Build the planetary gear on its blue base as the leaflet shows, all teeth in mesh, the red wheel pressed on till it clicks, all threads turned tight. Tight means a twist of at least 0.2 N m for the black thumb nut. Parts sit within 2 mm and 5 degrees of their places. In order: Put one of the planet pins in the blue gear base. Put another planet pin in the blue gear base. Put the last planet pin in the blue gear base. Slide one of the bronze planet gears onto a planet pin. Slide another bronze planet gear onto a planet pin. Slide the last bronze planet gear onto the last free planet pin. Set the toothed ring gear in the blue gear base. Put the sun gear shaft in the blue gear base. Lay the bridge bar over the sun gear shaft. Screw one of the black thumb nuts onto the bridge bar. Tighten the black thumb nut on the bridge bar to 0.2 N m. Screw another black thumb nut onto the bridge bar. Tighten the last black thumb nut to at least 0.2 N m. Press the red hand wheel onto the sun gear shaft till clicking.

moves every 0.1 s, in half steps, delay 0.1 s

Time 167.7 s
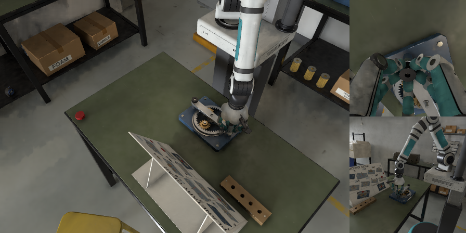C554 R549727400500600500425500566020t500482645i518495645m511514646r490515646l483494645e552575450

R499496503500606500500r520465467l537514467
R499494503500594500500t500519488i473506482m483477481r515475481l527510481
R499494503500556500500t500505498i493502497m496494497r504493497l507503497
R499496503500522500500t500499500i501500500m501500500r501500500l500501500
R501496502498506501500r500500499l500500499
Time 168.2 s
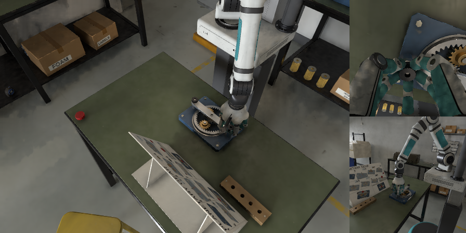C554 R549727400500600500490500599022t500480646i518495646m511515646r489516647l481494646e552575450

R501498502498504501500t500500499i500500499m500500499r500500499l500500499
R499498503500504500500t500500499i500500499m500500499r500500499l500500499
R499498503500492500500t500497499i502499499m501502499r499502499l498499499
R499498503500450500500
R501498504500412500500t500498500l498499499
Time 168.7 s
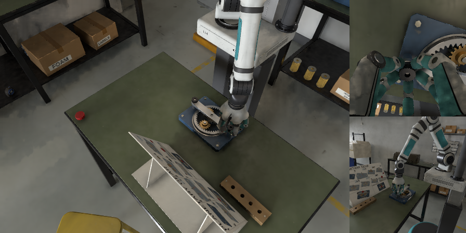C554 R549727400500600500486500599028t500478645i521494645m513517646r488518646l479493646e552575450

R501498504500398500500t500501500l499500500
R501498502500394500500t500500501i501500501m501501501r499501501
R499498503500394500500t500499501i502499501m501502501r498501501l499500501
R499498503500394500500t500498501l498500501
R499498503500394500500m501502500
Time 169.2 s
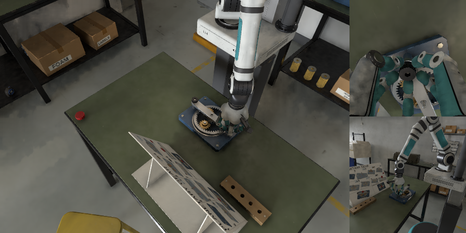C554 R549727400500600500411500545031t500476646i523493646m514519646r487520646l477493646e552575450

R501498502499394498500m501501500r499501500
R501498502499396498500
R499498503500396500500t500499500
R499498503498394501500
R501498504498394501500
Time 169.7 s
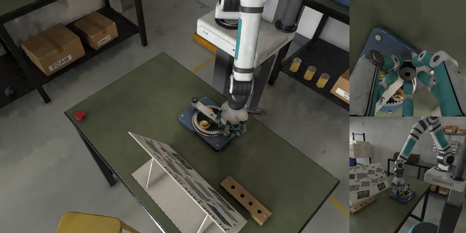C554 R549727400500600500413500450034t500475646i523493646m515520646r485521647l476493646e552575450

R501498504500394500500
R501498502500394500500
R499498503500396500500
R499498503500396500500
R499498503500394500500
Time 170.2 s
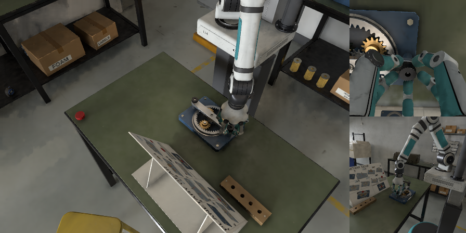C554 R549727400500600500493500400035t500475646i523493646m515520646r485521647l476493646e552575450

R501498502500394500500
R501498502498394501500
R501498502498394501500
R499498504500394500500
R499498504500394500500
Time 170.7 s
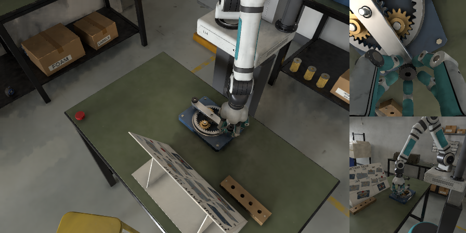C554 R549727400500600500585500448035t500475646i523493646m515520646r485521647l476493646e552575450

R499498503498396501500
R501498502498396501500
R501498502500394500500
R501498502500394500500
R499498503500394500500r500499500l501500500
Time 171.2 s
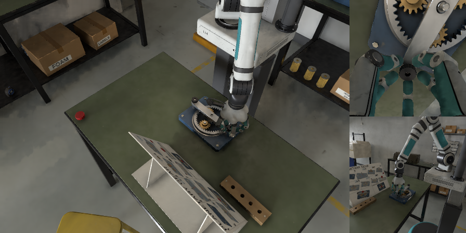C554 R549727400501600500594499533035t500475646i523493646m515520646r485521647l476493646e552575450

R499498504498394501500t500504500i496501500m498497500r502496500l504501500
R499498503498398501500t500507500r503496500
R501498502500430500500t500504500m498497500r503496500l504501500
R501498502500472500500t500504500i496501500m497496500r503496500l504501500
Rt500499500i496501500r500500499l504501500
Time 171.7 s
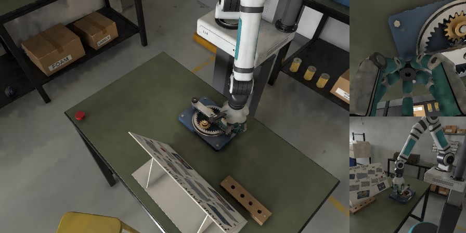C554 R549727400500600500541500591026t500479646i520494646m513518646r487517647l480494646e552575450

Ri501500500m499498500r500500499l500499500
R499500503500504500500t500510495i487504493m492489493r509487492l513504493
R499500503500534500500t500522487i472509480m483476480r519474480l528509480
R499498503500576500500t500530479i462512467m476468466r525466466l539513466
R499498503500600500500
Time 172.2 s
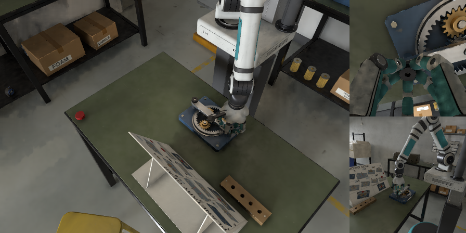C554 R549727400500600500564500577021t500482645i518495645m511514645r490515645l483494645e552575450

R499498503500604500500m477469468r523467467
R499496503500604500500l537513468
R499496503500606500500
R499496503500606500500
R499496503500604500500
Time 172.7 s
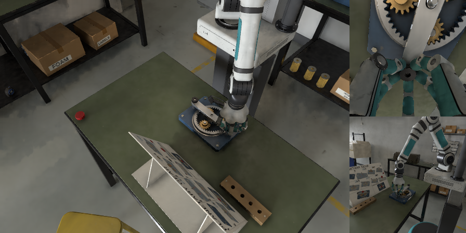C554 R549727400500600500600500499020t500482645i518495645m511515645r490516645l483494645e552575450

R499496503500604500500
R499496503500604500500
R501496502500604500500
R501496502500606500500
R499496503500606500500i463510469r521466467l536513468
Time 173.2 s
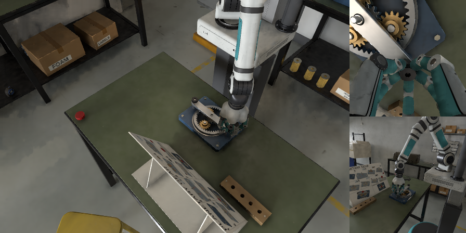C554 R549727400500600500555500417020t500482645i518495645m511514645r490516645l483494645e552575450

R499496503500604500500
R499496503499604498500
R499496503499606498500
R499496503500606500500
R499496503500604500500
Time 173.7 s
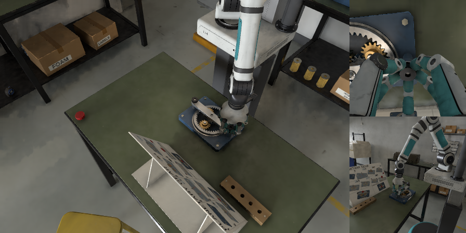C554 R549727400500600500461500408020t500482645i518495645m511514645r490515645l483494645e552575450

R499496503500604500500
R499496503500606500500
R499496503500606500500
R499496503499604498500
R499496503499604498500
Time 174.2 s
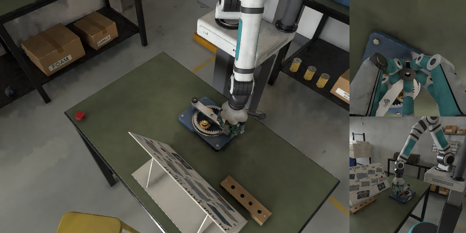C554 R549727400500600500402500481020t500482645i518495645m511514645r490515645l483494645e552575450

R499496503500604500500m477470469r521465467l536514468
R499496503500604500500
R499496503500604500500
R499496503500606500500
R499496503500606500500
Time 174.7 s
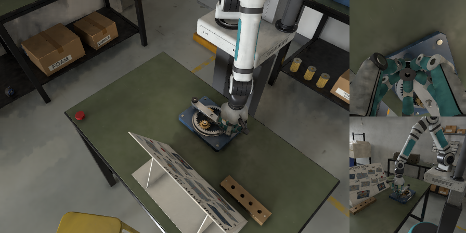C554 R549727400501600500429500570020t500482645i518495645m511514645r490515645l483494645e552575450

R499496503500606500500
R499496503501584502500t500515491i479505487m487483487r512480486l521508487
R499496503501544502500t500499500i499500500m500499500r500499500l501500500
R499496503498514501500i501500500m501500500r501500500l499500500
R501498502498506501500r500500499
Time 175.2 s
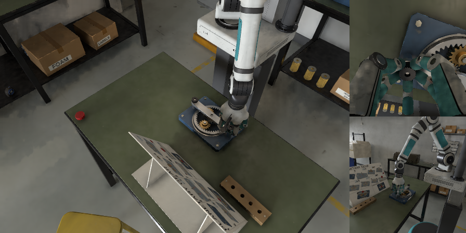C554 R549727400500600500490500600024t500479646i519494646m512516646r488517647l481493647e552575450

R501498502500504500500t500500499i500500499m500500499r500500499
R499498503500504500500i500500499m500500499r500500499l500500499
R499498503500480500500t500497499i502499499m501502499r499502499l498499499
R501498502500436500500t500497500i503499500m501503499r499502499l498499499
R501498502500406500500i502500500m501502500l498499499
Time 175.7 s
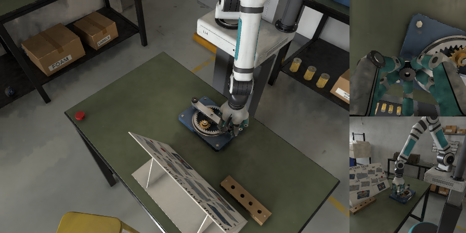C554 R549727400500600500481500598028t500478645i521494645m513517645r488518645l479493646e552575450

R499498504500396500500t500500501i501500500r499501500l498499500
R499498504500394500500t500499501i501499501m501502501r498501501l498500501
R499498503500394500500i502499501m501502501r498501501l498500501
R501498502500394500500t500498500i502499501m501502501l498500501
R501500502500396500500i502499501m501501501r499501501
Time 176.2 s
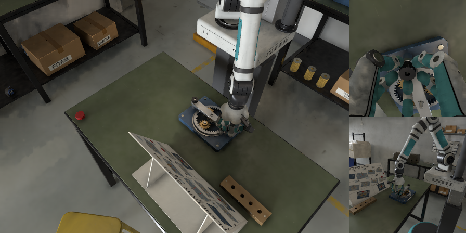C554 R549727400500600500408500539033t500476646i523493646m514520646r486520646l477492646e552575450

R501498502499396498500t500499501
R499498503499394498500
R499498503498394501500
R499498503498394501500
R501498504500394500500
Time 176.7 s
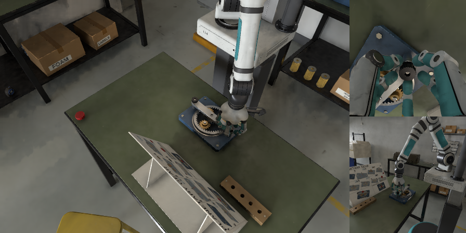C554 R549727400500600500416500445035t500474647i524492647m515521647r485521647l476492646e552575450

R501498504500396500500
R501498502500396500500
R499498503500394500500
R499498503500394500500
R499498503500394500500
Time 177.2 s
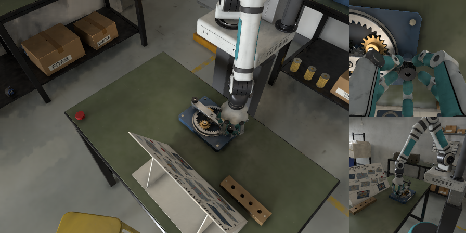C554 R549727400500600500499500400035t500474647i524492647m515521647r485521647l476492646e552575450

R501498502500394500500
R501498502498394501500
R501498502498394501500
R499498504500394500500
R499498504500396500500
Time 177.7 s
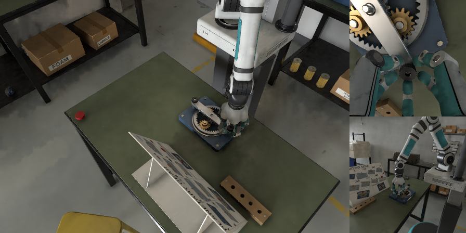C554 R549727400500600500583500445035t500474647i524492647m515521647r485521647l476492646e552575450

R499498503498396501500
R501498502498394501500
R501498502500394500500
R501498502500394500500
R499500503500394500500t500503500i498501500m499498500r502498500l502500501
